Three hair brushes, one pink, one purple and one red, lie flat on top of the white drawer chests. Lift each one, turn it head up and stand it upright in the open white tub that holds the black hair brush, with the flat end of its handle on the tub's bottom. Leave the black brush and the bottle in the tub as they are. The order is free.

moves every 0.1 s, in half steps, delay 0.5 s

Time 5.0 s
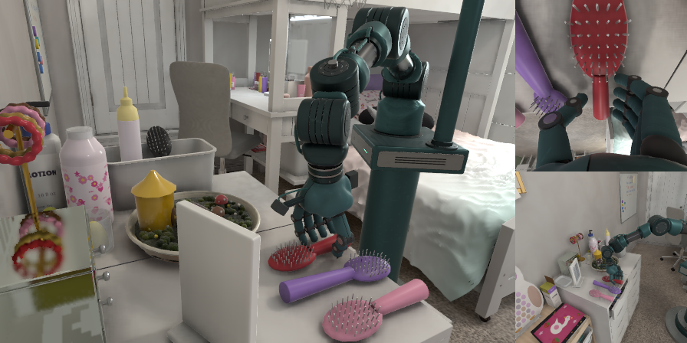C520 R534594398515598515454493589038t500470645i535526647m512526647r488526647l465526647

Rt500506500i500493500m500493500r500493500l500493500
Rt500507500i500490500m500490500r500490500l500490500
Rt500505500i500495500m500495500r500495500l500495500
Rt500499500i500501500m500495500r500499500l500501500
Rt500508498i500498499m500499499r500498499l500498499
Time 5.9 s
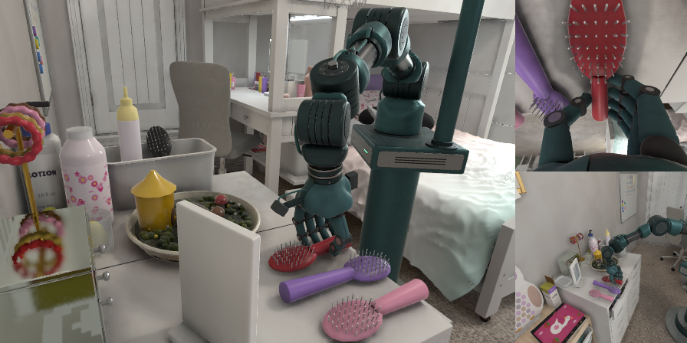C520 R534594398515598515454493589024t500476645i535520647m512518647r488519647l465520647

Rm500492498
hold
hold
R500494500
R500486500
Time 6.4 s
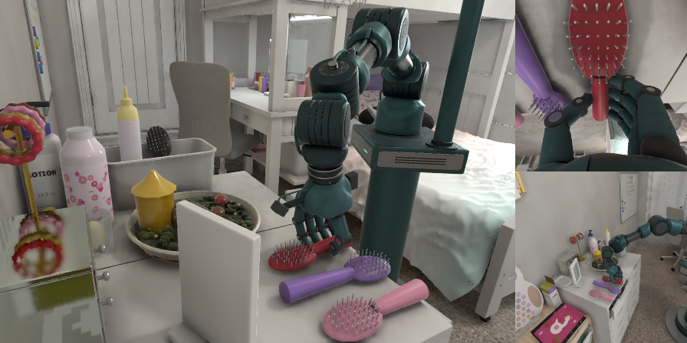C520 R534594398515598515454493589022t500478644i535519647m512518646r488518646l465519647

R500472500498498501500
R500462500497498502500
R500456500489494505500
R501456502484488508500
R499454503477484512500
R499458503472482516500
R497462502470480517500
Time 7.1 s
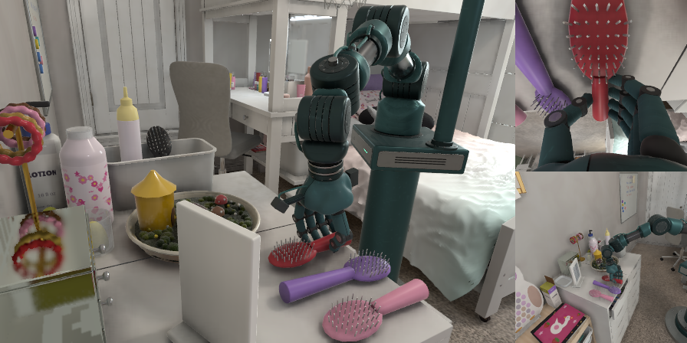C520 R534590398514598514454494588022t500478644i535519647m512518647r488518646l465519647

R494464499470480517500
R491466494470480517500
R488468489469480515500
R484472486469480515500
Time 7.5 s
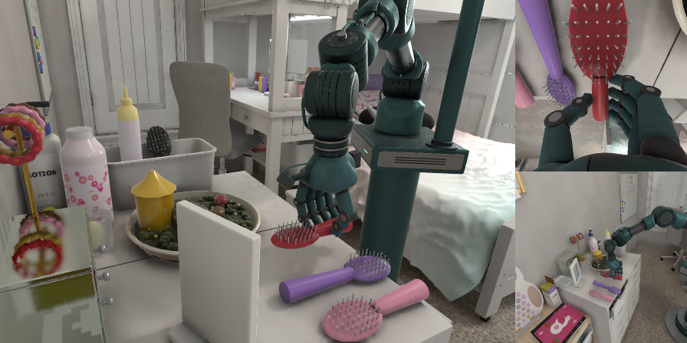C520 R534582398507600503446501584022t500478644i535519647m512518647r488518646l465519647

R480474484469480515500
R482474483469480515500
R482474483469480515500
R481474481468480516500
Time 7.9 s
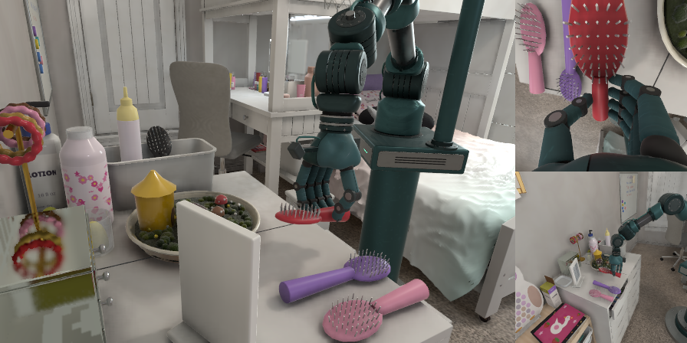C520 R533575397497598482434511575022t500478644i535519647m512518647r488518646l465519647

R481476481469480518500
R482476483470480517500
R483478485469480515500
R486486490469480515500
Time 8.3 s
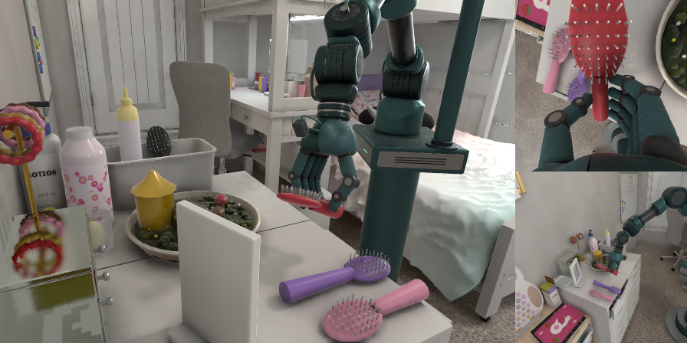C520 R529569393491592461423518561022t500478644i535519647m512518647r488518646l465519647

R489496498469480515500
R496510509469480515500
R503522519469480515500
R506528525469480515500
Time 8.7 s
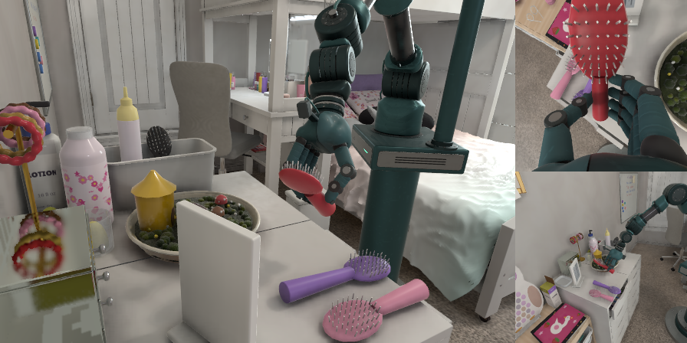C520 R525564389488580441413520545022t500478644i535519647m512518647r488518646l465519647

R506532527469480515500
R506532527468480516500
R508534528468478516500
R507532526469478515500
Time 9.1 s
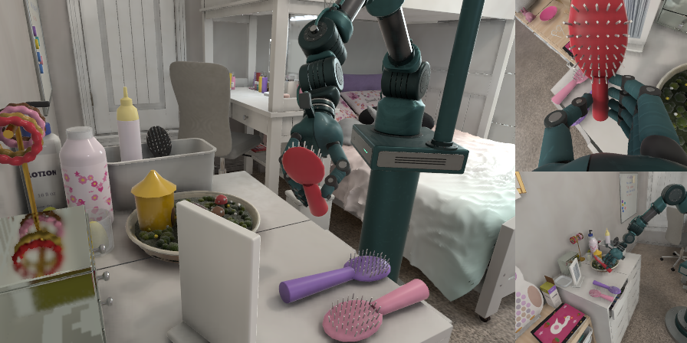C520 R524563389489564424406518529022t500478644i535519647m512518647r488518646l465519647

R504534526469480515500
R505538523470482512500
R505542518470484509500
R504548514474488507500
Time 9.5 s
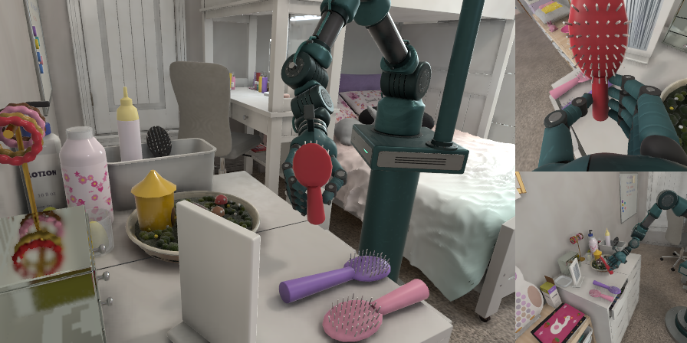C520 R525569394494546411401511512022t500478644i535519647m512518647r488518646l465519647

R503548508477494505500
R502540503484498501500
R500528500490498499500
hold
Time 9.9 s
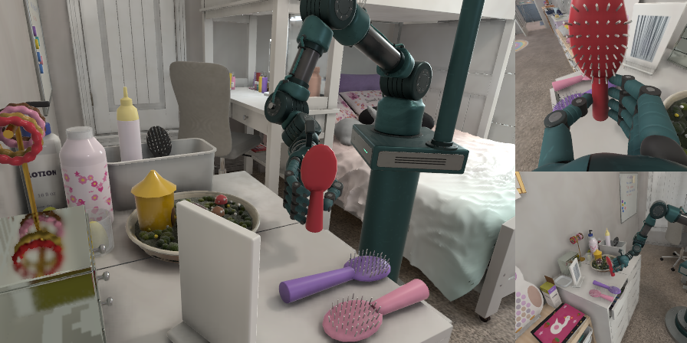C520 R526576399503527404400503498022t500478644i535519646m512518647r488518646l465519647

R500506500
hold
hold
R502504499
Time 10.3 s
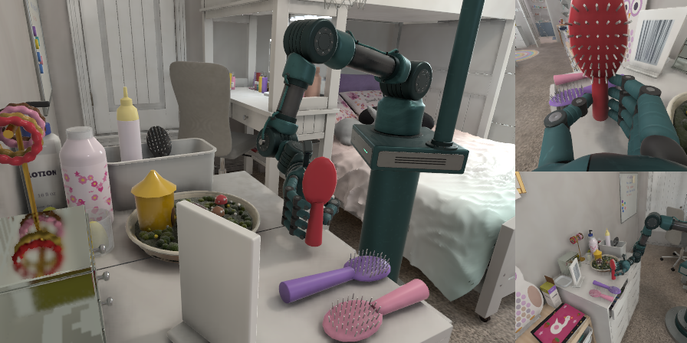C520 R527584400506514401400499494022t500478644i535519646m512518647r488518646l465519647

R502506499502502499500
R500512500
R501512502
R501512502503500501500
R500508500t500514495i500494498m500494498r500494498l500493498
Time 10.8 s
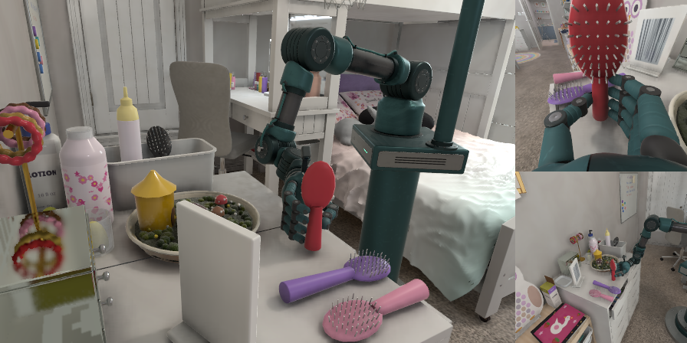C520 R527585400506512401400499494022t500478644i535519646m512518647r488518646l465519647

Rt500505498i500498499m500498499r500498499l500498499
Rt500499500i500501500m500501500r500501500l500501500
hold
Rt500499500i500501500m500501500r500501500l500501500
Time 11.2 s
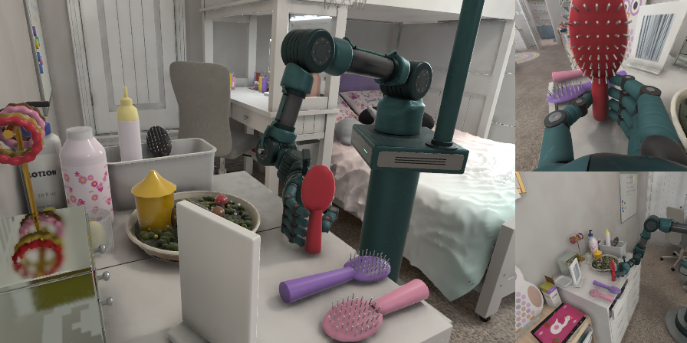C520 R527587400506513401400500494022t500478644i535519646m512518647r488518646l465519647

Ri500501500m500501500r500501500l500501500
Rt500497500i500503500m500503500r500503500l500503500
Rt500493500i500508500m500508500r500507500l500507500
Rt500491500i500509500m500509500r500508500l500507500
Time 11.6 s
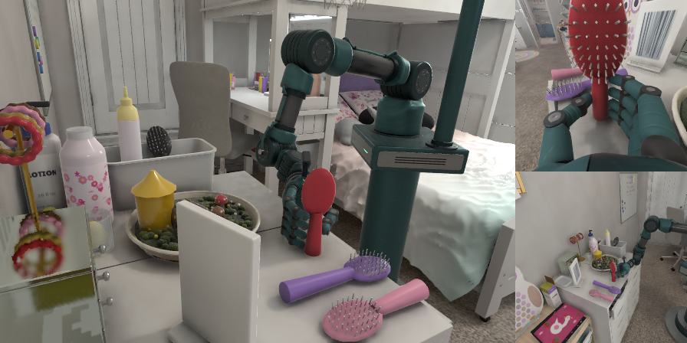C520 R527588400506514401400500494024t500477644i535519647m512519647r488520647l465520647

Rt500494500
Rt500497500i500503500
hold
hold
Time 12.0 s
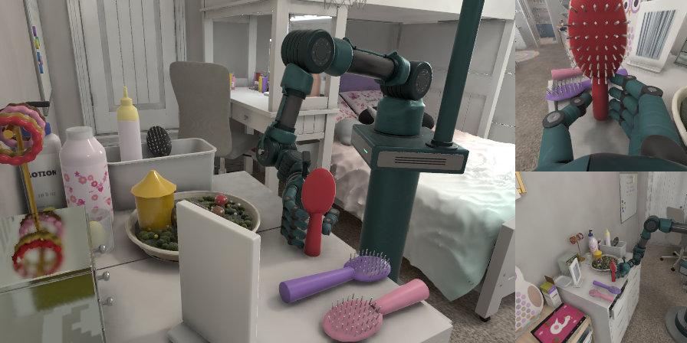C520 R527588400506514401400500494030t500474644i535523647m512522647r488523647l465523647

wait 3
R500498507
R500496514503500501500
R498490527507500500500
R499484536512500500500
R496474543516500499500
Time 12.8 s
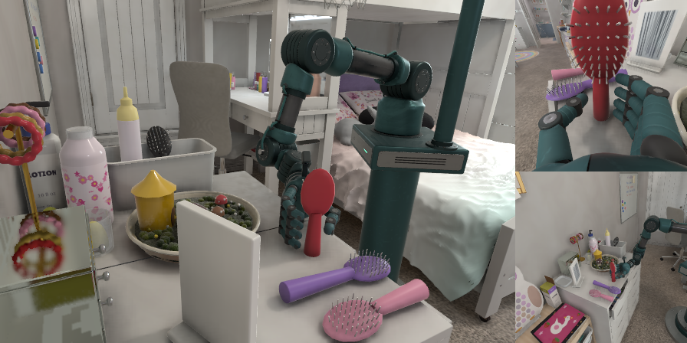C520 R527588400506514401400500494041t500469644i535529647m512529647r488529647l465529647

R496466543522500500500
R498456537526504500500
R501450528528510499500
R504452517527518497500
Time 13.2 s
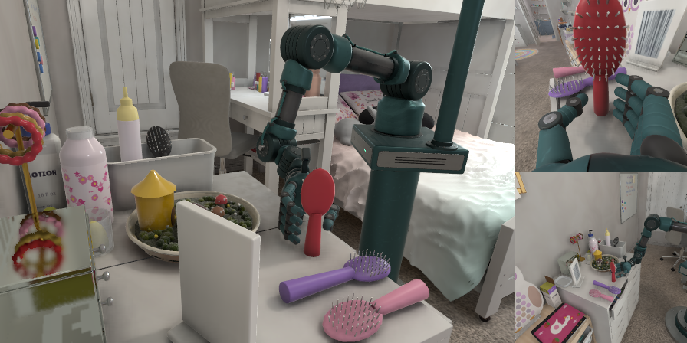C520 R527586405505518402400500495041t500469644i535529647m512529647r488529647l465529647

R507458507523526495500
R507462500519532493500
R507464496517534494500
R507464496516536495500
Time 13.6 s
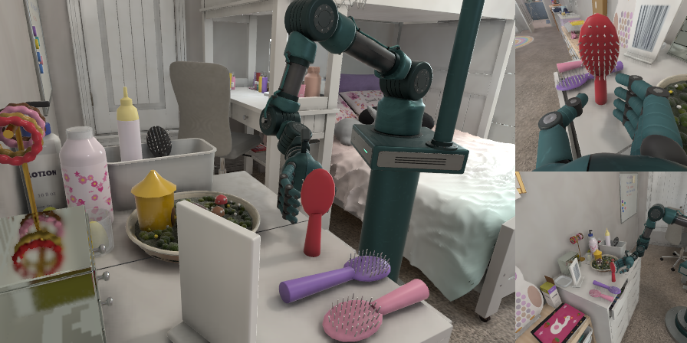C520 R526579412502534406400501498041t500469644i535529647m512529647r488529647l465529647

R508466495516536495500
R507464493517536494500
R507464493517538494500
R506464494517538494500
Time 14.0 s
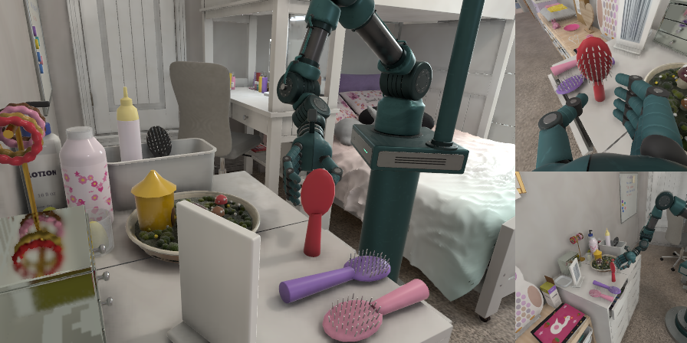C520 R527571413486547413402504518041t500469644i535529647m512529647r488529647l465529647

R506464494516538495500
R505464492516538495500
R505464492517538494500
R506466491517538494500
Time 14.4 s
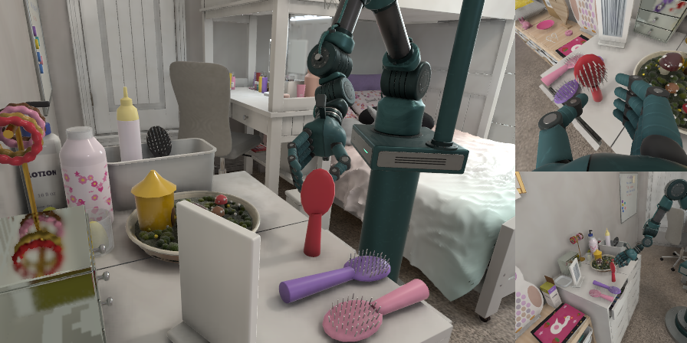C520 R528564413468556424409506542042t500469644i535529647m512529647r488529647l465529647

R505468490515538493500t500501500l500499500
R506474484515538493500i500499500m500499500r500499500
R506480480513538494500
R509488473511540495500
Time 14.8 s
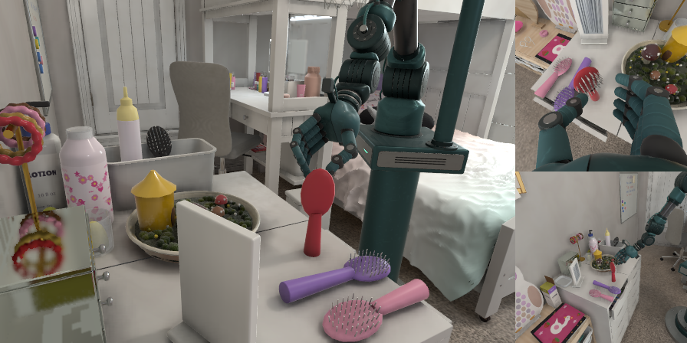C520 R529557412454565440423504564042t500469644i535529647m512529647r488529647l465529647

R507492470510540496500
R507496467510538496500
R507494467508538497500
R506496465508538497500
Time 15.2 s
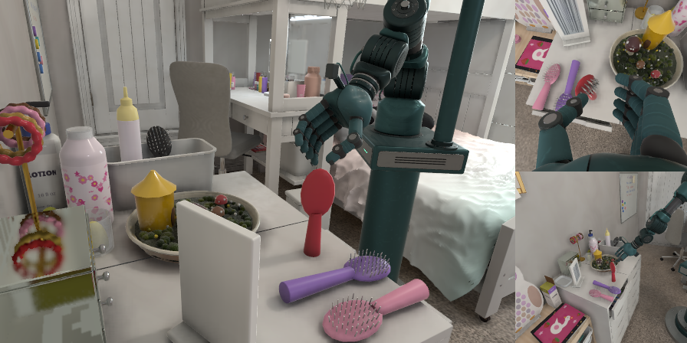C520 R530551410444573460442501581041t500470644i535529647m512528647r488528647l465528647

R505496466508538497500
R506496468508536497500
R506496472508532497500
R504498481505524497500
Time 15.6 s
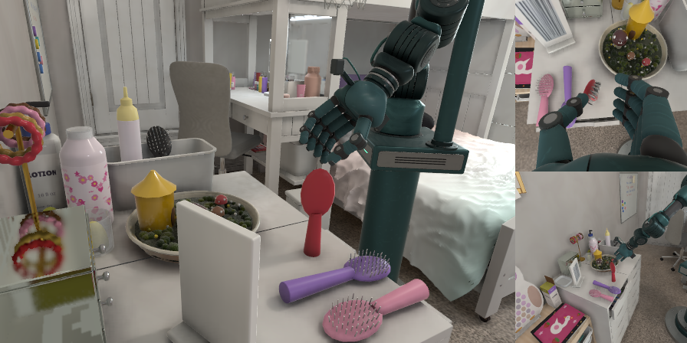C520 R531550404438576480466497594040t500470644i535528647m512528647r488528647l465528647

R503498486503516498500
hold
hold
R498500501
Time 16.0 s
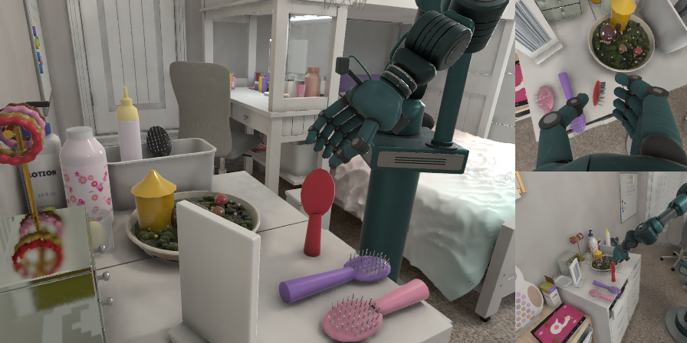C520 R532549398438578500490492599040t500470644i535528647m512528647r488528647l465528647

hold
hold
R497508499
R493516500500502500500
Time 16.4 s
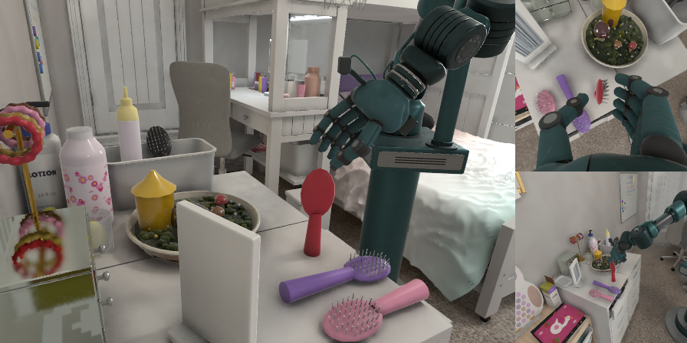C520 R533549396439579506497491600040t500470644i535528647m512528647r488528647l465528647

R488530500501504502500
R487538501t500502500i500498500m500498500r500498500l500497500
R487544501t500505500i500495500m500495500r500495500l500494500
R487538501i500495500m500495500r500495500
R491530501t500505500i500495500m500495500r500495500l500495500
R496520500t500502500i500499500m500499500r500499500l500498500
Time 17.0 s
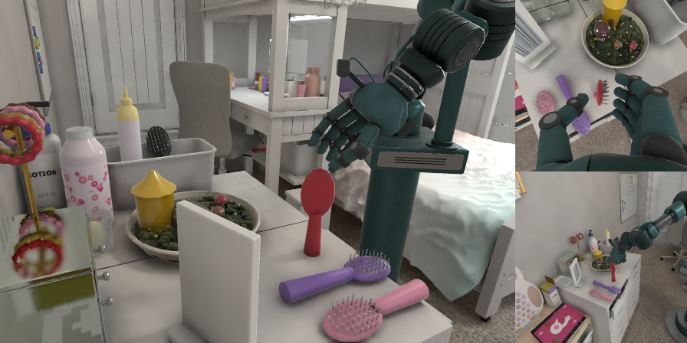C520 R532551396439579506498491600040t500470644i535528647m512528647r488528647l465528647

R497510499t500507498i500497499m500497499r500497499l500496499
Rt500502500i500498500m500498500r500498500l500499500
Rt500505498l500498499
Rt500500501l500499500
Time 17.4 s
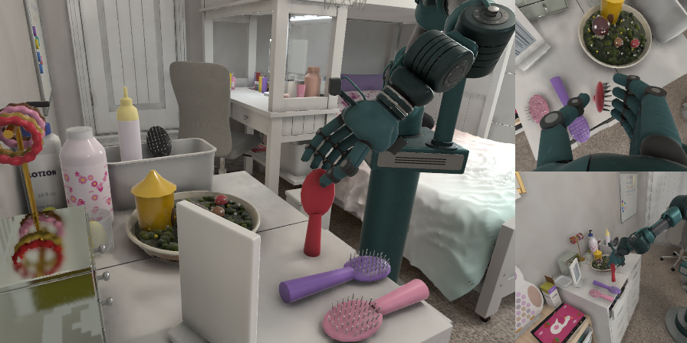C520 R529559397438578507499490600033t500473644i535524647m512524647r488524647l465523647

Rt500503501i500497500m500497500r500497500l500495500
Rt500503501i500495500m500495500r500495500
Rt500504500i500495500m500495500r500495500l500495500
Rt500505500i500495500m500495500r500495500l500495500
